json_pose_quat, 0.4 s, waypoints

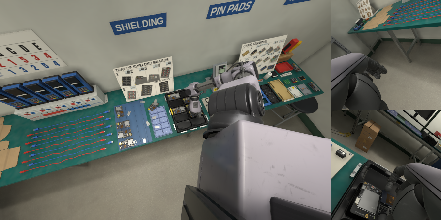R 30 -475 23, -5 2 -100, -38 92 4, 25, tips 15 20 108, 24 76 110, 5 44 65, -12 42 58, -28 39 52. L 299 360 194, 0 0 -100, -100 0 0, 96, tips 15 12 123, 26 -105 124, 5 -106 125, -16 -106 122, -40 -102 103. Base. Head -76 66. Camera 174 -58 900, 10 -40 -91, -97 -24 0
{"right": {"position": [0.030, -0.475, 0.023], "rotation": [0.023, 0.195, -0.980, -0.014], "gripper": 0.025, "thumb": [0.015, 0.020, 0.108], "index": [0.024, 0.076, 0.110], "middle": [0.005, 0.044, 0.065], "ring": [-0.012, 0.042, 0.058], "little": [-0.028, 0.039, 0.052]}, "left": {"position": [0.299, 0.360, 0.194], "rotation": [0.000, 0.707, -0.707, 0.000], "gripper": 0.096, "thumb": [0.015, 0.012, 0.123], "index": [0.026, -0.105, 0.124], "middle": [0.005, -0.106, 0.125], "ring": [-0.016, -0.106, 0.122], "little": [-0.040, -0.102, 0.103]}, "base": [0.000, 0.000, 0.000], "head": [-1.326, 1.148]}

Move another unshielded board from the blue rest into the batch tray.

{"right": {"position": [0.031, -0.476, 0.006], "rotation": [0.030, 0.188, -0.982, -0.014], "gripper": 0.011, "thumb": [0.016, 0.023, 0.107], "index": [0.023, 0.073, 0.109], "ring": [-0.011, 0.041, 0.058], "little": [-0.027, 0.039, 0.053]}, "head": [-1.325, 1.148]}
